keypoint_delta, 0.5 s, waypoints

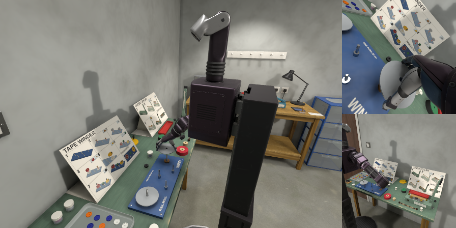R -21 580 841, -2 100 0, -100 -2 5, 81, tips 13 -16 100, 18 95 101, 3 96 102, -11 94 100, -24 87 86. Base. Camera 686, 0 38 93, 100 -1 0

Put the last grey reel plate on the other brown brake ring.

R502511498499499500499499497t497507502i499492503m500494501r502493502 B500500500
